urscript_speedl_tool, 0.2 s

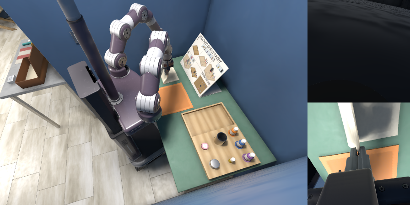R 39 867 839, -1 100 1, 97 1 26, 5. L -17 867 1049, -1 100 0, 97 1 25, 5. Base. Camera 973, -6 84 54, 100 7 0

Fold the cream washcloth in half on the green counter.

speedl(in_tool([0.002, 0.144, 0.104, 0.00, 0.00, 0.00]), a=5) # right
rq_move(255) # right
speedl(in_tool([-0.003, 0.147, 0.104, 0.00, 0.01, 0.00]), a=5) # left
rq_move(255) # left
set_base([0.000, 0.000, 0.00])
